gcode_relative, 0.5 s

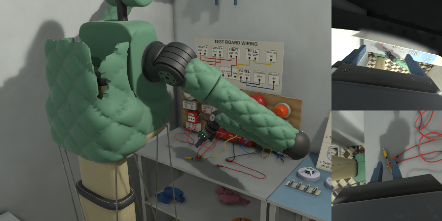R 506 -27 103, -7 57 -82, 99 14 0, 24. L 882 34 813, 0 0 -100, 0 -100 0, 110. Camera -861 -1030 921, 70 63 -34, 65 -76 -6

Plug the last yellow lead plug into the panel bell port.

T1 G91 G1 X-3.4 Y7.7 Z-23.8 A0.1 B-0.1 C4.5 S23.6
T2 G91 G1 X-0.3 Y0.0 Z0.2
